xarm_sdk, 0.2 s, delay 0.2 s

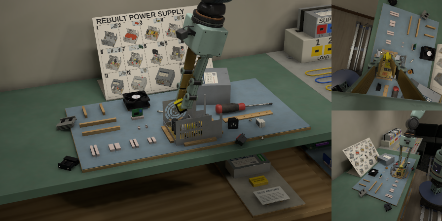R 677 97 144, 23 13 -96, 78 -62 10, 29. Base. Camera 7 1297 816, 47 -76 -46, -86 -51 -3
arm.set_servo_cartesian([676.8, 96.8, 144.0, 173.8, -14.2, 53.3])
arm.set_gripper_position(139)
base.move(0.0, 0.0, 0.0)

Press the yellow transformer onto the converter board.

arm.set_servo_cartesian([669.6, 74.1, 134.8, 175.4, -20.3, 51.8])
arm.set_gripper_position(102)
base.move(-0.1, 0.0, 0.0)
